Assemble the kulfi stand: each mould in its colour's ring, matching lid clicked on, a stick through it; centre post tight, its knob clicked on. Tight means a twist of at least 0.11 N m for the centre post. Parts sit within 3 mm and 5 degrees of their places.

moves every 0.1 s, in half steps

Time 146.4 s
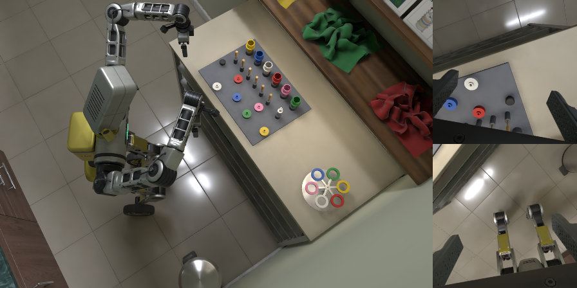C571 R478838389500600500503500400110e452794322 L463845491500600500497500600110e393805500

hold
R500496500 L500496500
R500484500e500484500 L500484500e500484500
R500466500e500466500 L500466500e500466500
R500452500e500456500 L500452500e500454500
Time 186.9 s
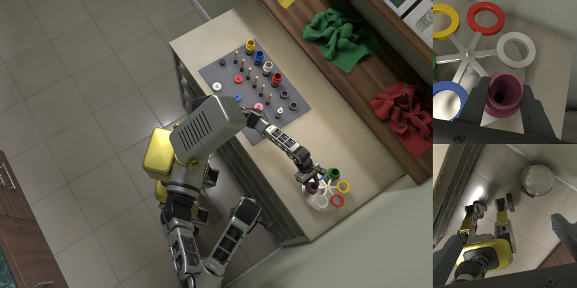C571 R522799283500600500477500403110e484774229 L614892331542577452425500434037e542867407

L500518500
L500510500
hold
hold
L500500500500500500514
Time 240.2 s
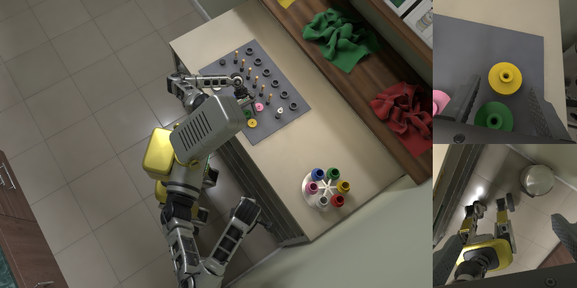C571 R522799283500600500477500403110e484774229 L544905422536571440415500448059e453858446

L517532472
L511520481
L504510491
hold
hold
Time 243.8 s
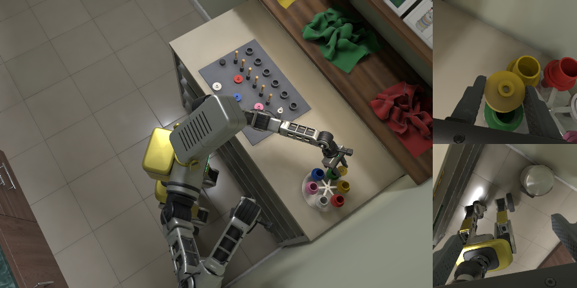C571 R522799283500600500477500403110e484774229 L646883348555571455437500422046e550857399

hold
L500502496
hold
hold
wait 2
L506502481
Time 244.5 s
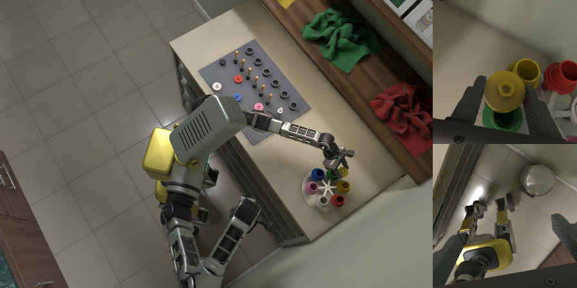C571 R522799283500600500477500403110e484774229 L647883347555571456438500422046e551857398

L511504461
L516506441
L517510438
L512514453501502498500
L506520476
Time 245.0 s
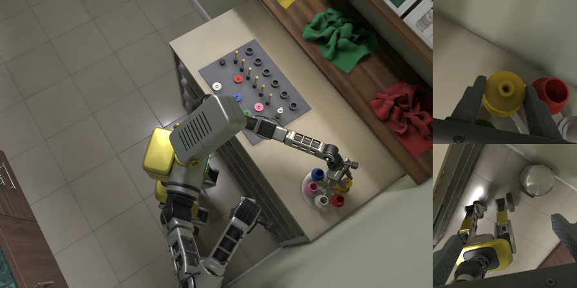C571 R522799283500600500477500403110e484774229 L651886334555571456437500422046e554850387

L503520493
L501518498
L500520500
L499526502
L499524502
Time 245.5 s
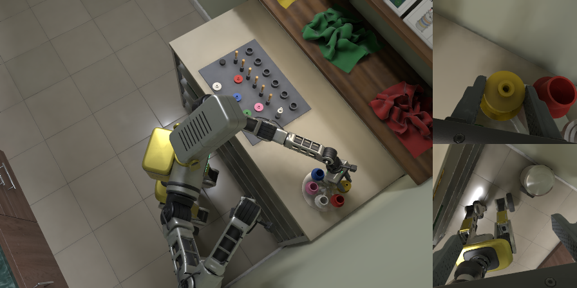C571 R522799283500600500477500403110e484774229 L651890333556570455437500422046e554850385

L497530501
L497532501
L497532503
hold
hold
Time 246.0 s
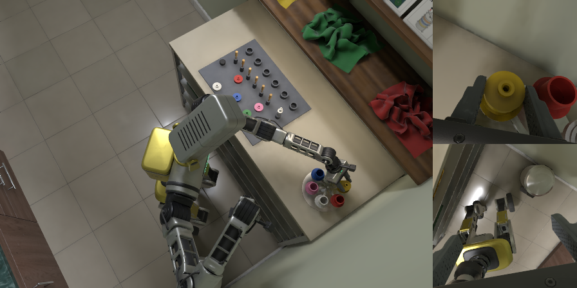C571 R521799283500600500477500403110e484774229 L651891333557569454437500422046e554850385

L499516502
L499504502
L499502502
L499502502501500503512
hold
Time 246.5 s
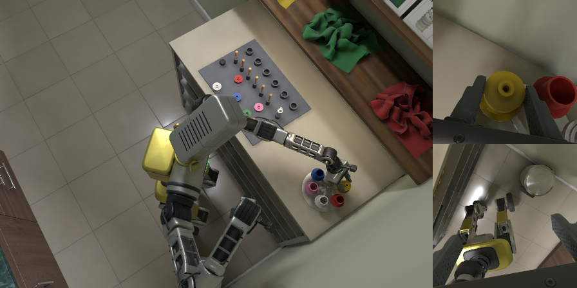C571 R522799283500600500477500403110e484774229 L651891333555570455437500422058e554850385

hold
L501498498
L498496499
L493482506e492514507
L484470515
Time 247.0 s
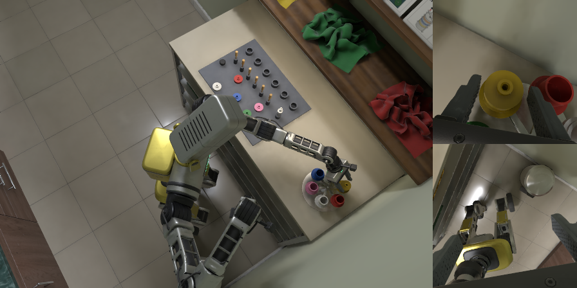C571 R522799283500600500477500403110e484774229 L650888334555571455437500422058e554851386

L472468529502498501500
L458474545502494501500
L443486562501492503500
L433498575500492504500
L425502583500492504500
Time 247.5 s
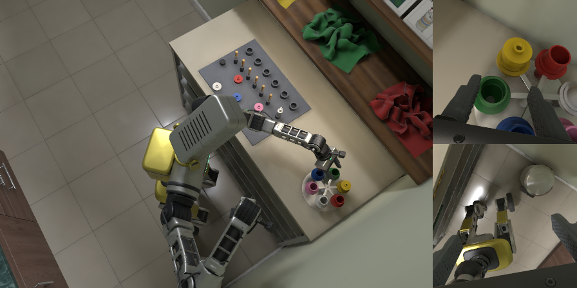C571 R522799283500600500477500403110e484774229 L636884349556572459442500419058e546863402

L423502584503492503500e442546575
L425502584503492503500e440538570
L425504584502490505500
L425504584502490505500
L425502584500490504500
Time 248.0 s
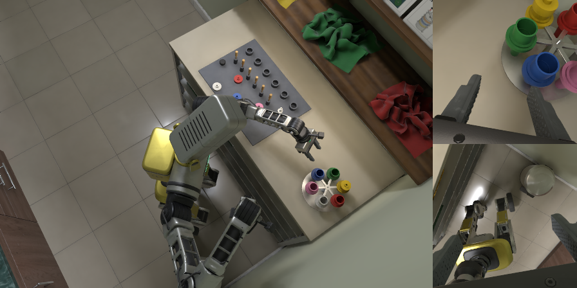C571 R522799283500600500477500403110e484774229 L615884371557574466449500414058e529873422

L425502584500492504500
L425502584502492505503e426502567
L425502584502490505500e421498563
L425504584502490505500e416492561
L425504584503490503500e411486556
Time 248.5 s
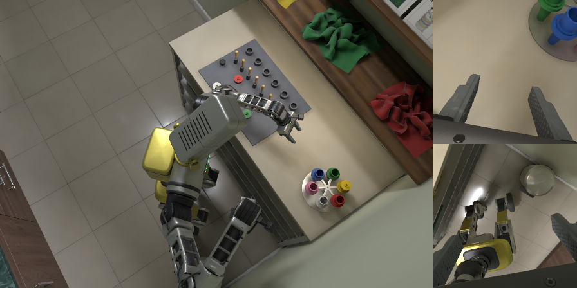C571 R522799283500600500477500403110e484774229 L594884394557577472457499410061e508873439

L425502584503490503500e404484547
L425502584502490505500e400484536
L424504586502490505500e397484524
L424510586502488505500e395488510
L425516584502486505500
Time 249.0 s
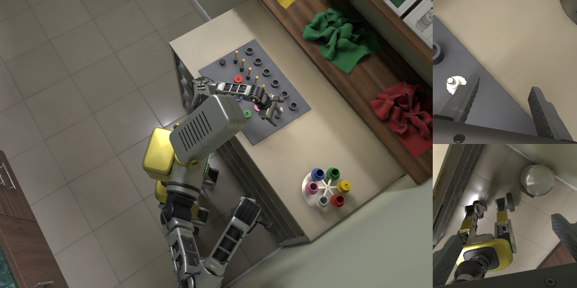C571 R522799283500600500477500403110e484774229 L574885416557579479466499406061e481869447

L426522585502488505500
L427530583503492503500
L428540582501492503500
L432544577501492503500
L445542563501492503500
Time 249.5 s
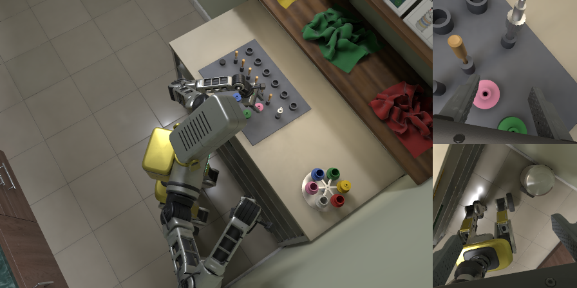C571 R522799283500600500477500403110e484774229 L555894437556581484474500404061e455864440

L459536547501494503500
L473524530501496503500
L486514516
L495506506
hold
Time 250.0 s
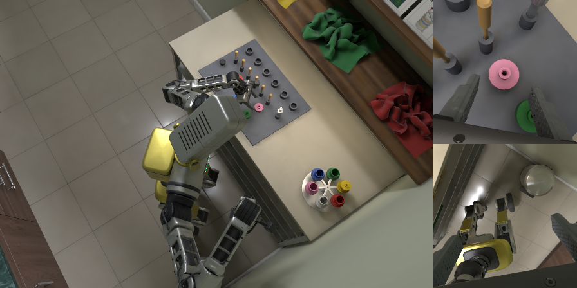C571 R522799283500600500477500403110e484774229 L550899443556582486476500403061e449862437

hold
hold
L510514498
L520530496
L527542494
L529544493
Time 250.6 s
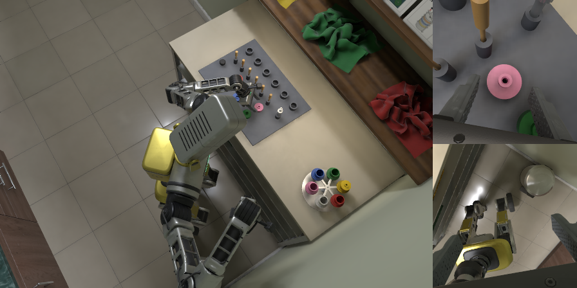C571 R522799283500600500477500403110e484774229 L554906442556582486476500403061e452865437

L525536494
L517524497
L508512497
hold
hold
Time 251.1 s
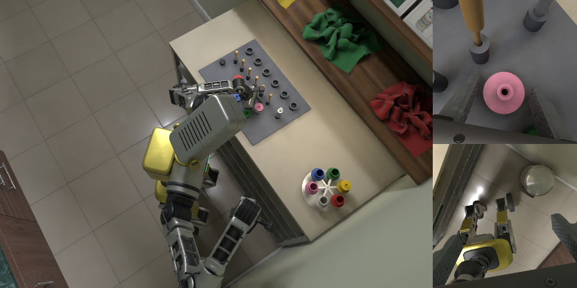C571 R522799283500600500477500403110e484774229 L557910441556582486476500403061e455868437

L499498502500498500472
hold
L500500500
hold
L501498498
L502486495
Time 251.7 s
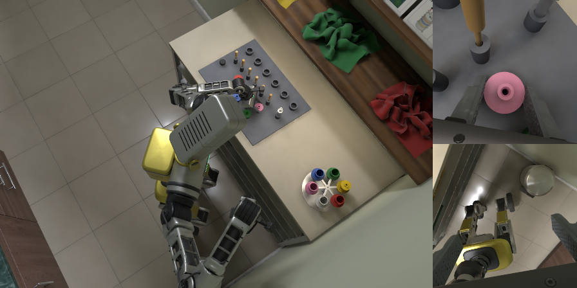C571 R522799283500600500477500403110e484774229 L557910441556582486477500403046e455868437

L509470484500502500500
L526464457500508500500
L540466430500514500500
L549468417502518501500
L551468411500518500500
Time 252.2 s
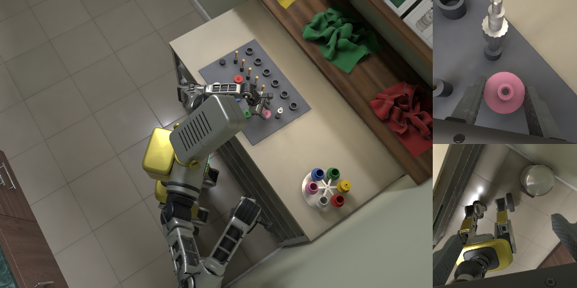C571 R522799283500600500477500403110e484774229 L566901425554582481466500406046e464870440

L550468408500516500500
L550468408500516500500
L552466409498518499500e593518498
L551468411498518499500e597516489
L549468410500516500500e600510484
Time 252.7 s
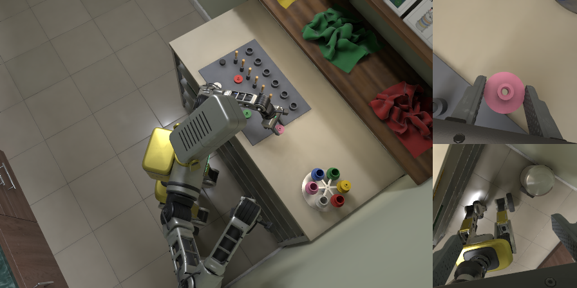C571 R522799283500600500477500403110e484774229 L580892401550582473452500412046e488874442

L549468410500516500500e600506477
L550470409498520499500e598504467
L550474409498522499500e596502458
L551476407498520499500e591500449
L553478408500518500500e586496440
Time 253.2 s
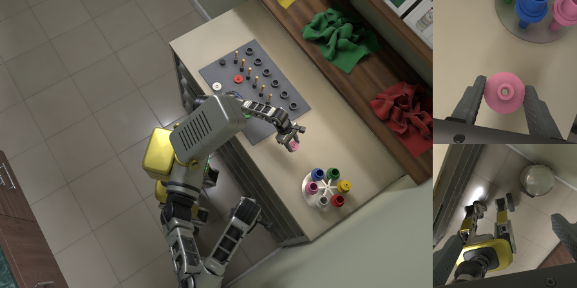C571 R522799283500600500477500403110e484774229 L594885376545582465438500422046e515875432

L553482408500516500500
L553488408498514499500
L553492408498514499500
L549494410498514499500
L541496424499512497500
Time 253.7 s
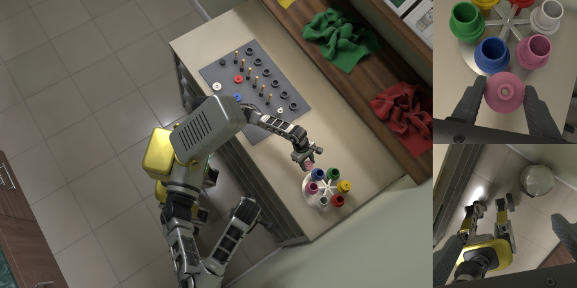C571 R522799283500600500477500403110e484774229 L608883352539582459427500431046e534871415

L532500444501510498500
L519500467500506500500
L510500483
L503500493
hold
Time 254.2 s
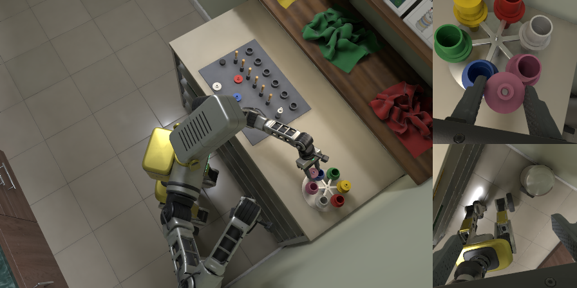C571 R522799283500600500477500403110e484774229 L612882345538582457425500434046e540869408

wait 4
L499502502
hold
hold
hold
L502502481e502504481
L506506459e505502465
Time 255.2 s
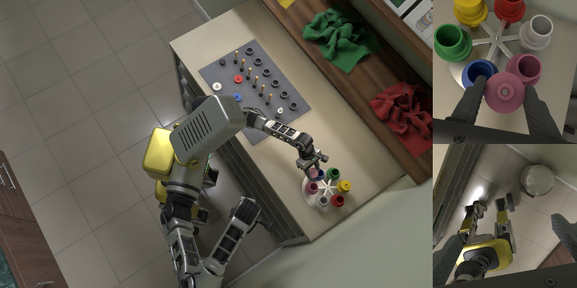C571 R522799283500600500477500403110e484774229 L612883344538582457425500434046e540869407

L506510439
L506512433
L504518451498500499500
L503520475
L501522492
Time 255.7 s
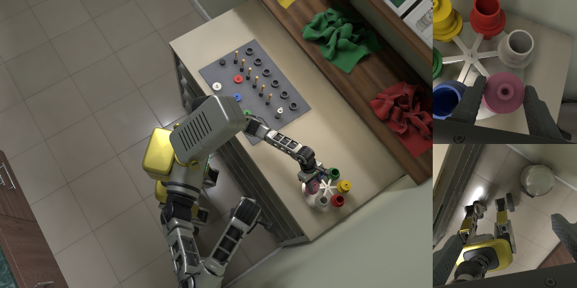C571 R522799283500600500477500403110e484774229 L614887331538582457425500434046e541868397

L501520498
L500522500
L499524502
L499526502
L498534504
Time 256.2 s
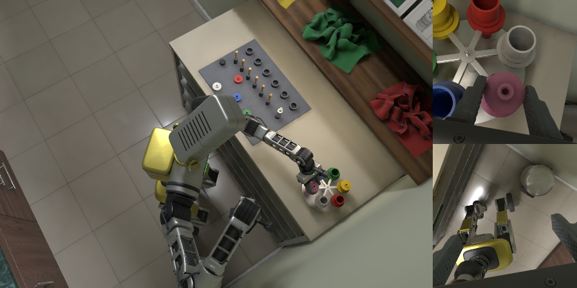C571 R521799283500600500477500403110e484774229 L614890331539581456425500434046e540870398

L498536504
hold
hold
hold
L499514502
L499504502
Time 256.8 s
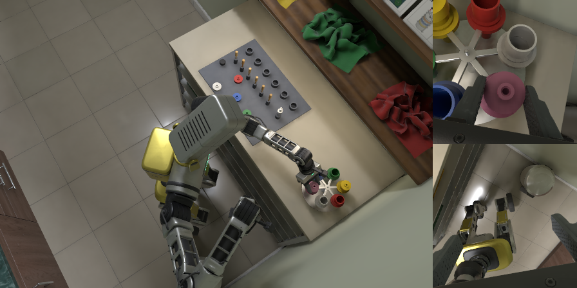C571 R521799283500600500477500403110e484774229 L614891331539580455425500434046e540870398

L499500502
L497500501502500501512
L498500499502500501500
L500500500
hold
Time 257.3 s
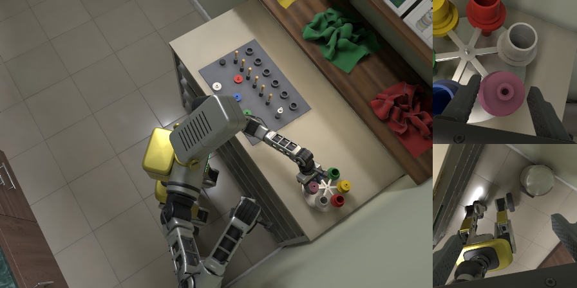C571 R522799283500600500477500403110e484774229 L614891331538582457425500434058e540869398

L499496502
L496482505e498502499
L490468513
L479468528
L467476544500498500500
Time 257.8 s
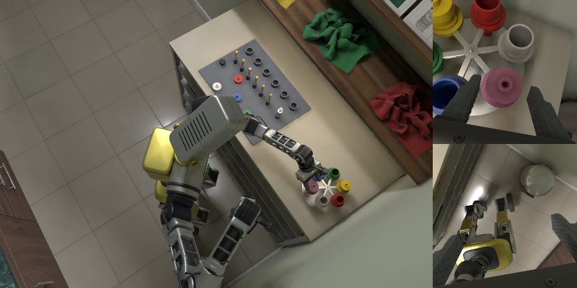C571 R522799283500600500477500403110e484774229 L611886334538582457425500434058e540870400

L455492561500496500500
L445506574500494500500
L439514582499494502500e439528571
L437514586499494502500e432524573
L436514588500494500500e429516575
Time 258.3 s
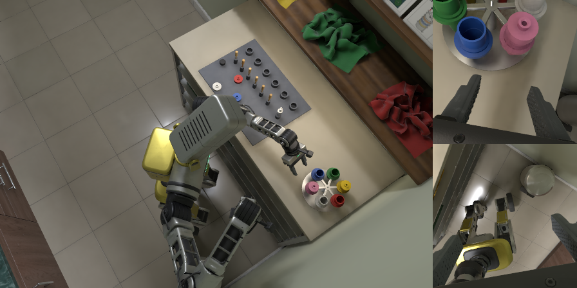C571 R522799283500600500477500403110e484774229 L596887353540582459428500430058e526876417

L435514587500494500500e423508577
L435514587500494500500
L437514586502494501500
L437514586502494501500
L436516588499494502500e399478564
